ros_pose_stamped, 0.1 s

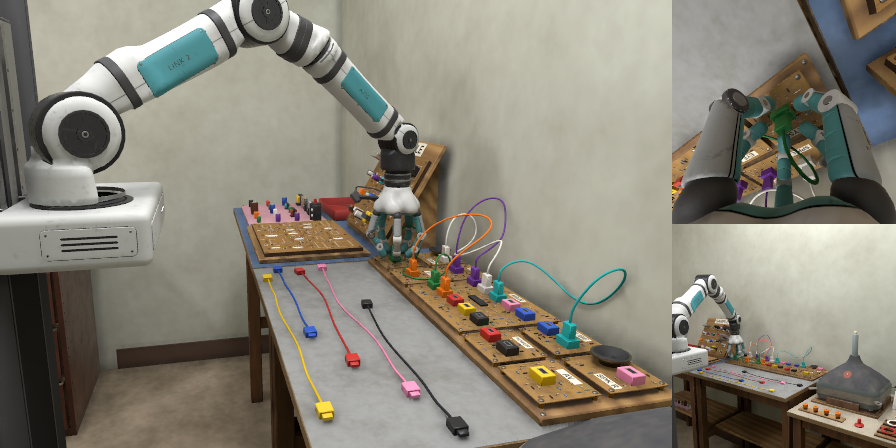R 661 232 45, 0 0 -100, 100 0 0, 43, tips 0 -30 147, 29 -9 147, 17 24 147, -17 24 147, -28 -9 146. Base. Camera 237 -888 373, 24 95 -22, 97 -24 0
pose: {position: {x: 0.6610, y: 0.2323, z: 0.0453}, orientation: {x: 0.709, y: 0.706, z: 0.003, w: 0.001}}
gripper: {position: 0.0432}
thumb: {thumb_x: 0.0000, thumb_y: -0.0299, thumb_z: 0.1465}
index: {index_x: 0.0291, index_y: -0.0093, index_z: 0.1465}
middle: {middle_x: 0.0169, middle_y: 0.0238, middle_z: 0.1466}
ring: {ring_x: -0.0173, ring_y: 0.0242, ring_z: 0.1466}
little: {little_x: -0.0285, little_y: -0.0091, little_z: 0.1465}
base: {forward: 0.0000, left: 0.0000, turn_left: 0.000}

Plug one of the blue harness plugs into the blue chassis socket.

pose: {position: {x: 0.6616, y: 0.2322, z: 0.0490}, orientation: {x: 0.709, y: 0.706, z: 0.003, w: 0.001}}
gripper: {position: 0.0433}
thumb: {thumb_x: 0.0000, thumb_y: -0.0300, thumb_z: 0.1466}
index: {index_x: 0.0289, index_y: -0.0092, index_z: 0.1466}
middle: {middle_x: 0.0172, middle_y: 0.0240, middle_z: 0.1467}
ring: {ring_x: -0.0170, ring_y: 0.0236, ring_z: 0.1469}
little: {little_x: -0.0281, little_y: -0.0089, little_z: 0.1465}
base: {forward: -0.0001, left: 0.0000, turn_left: 0.000}
